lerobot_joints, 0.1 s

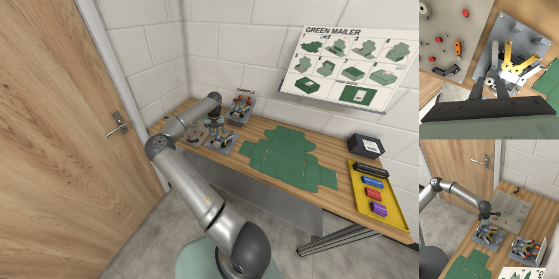R joints -32 72 -91 90 72 91 141, 586 -124 71, 0 0 -100, -33 -94 0, 26. Torso joints 479. Base. Head -21 44. Camera 9 121 627, 67 -26 -69, -36 -93 0
{"j1.pos": -32.4, "j2.pos": 72.5, "j3.pos": -91.0, "j4.pos": 90.2, "j5.pos": 72.3, "j6.pos": 91.0, "j7.pos": 141.4, "grip.pos": 24, "t1.pos": 479.4, "forward.pos": 0.0, "left.pos": 0.0, "turn_left.pos": 0.0, "pan.pos": -20.9, "tilt.pos": 43.9}

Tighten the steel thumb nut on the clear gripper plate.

{"j1.pos": -32.5, "j2.pos": 70.4, "j3.pos": -88.9, "j4.pos": 90.2, "j5.pos": 70.2, "j6.pos": 88.8, "j7.pos": 116.5, "grip.pos": 24, "t1.pos": 479.1, "forward.pos": 0.0, "left.pos": 0.0, "turn_left.pos": 0.0, "pan.pos": -20.7, "tilt.pos": 43.8}
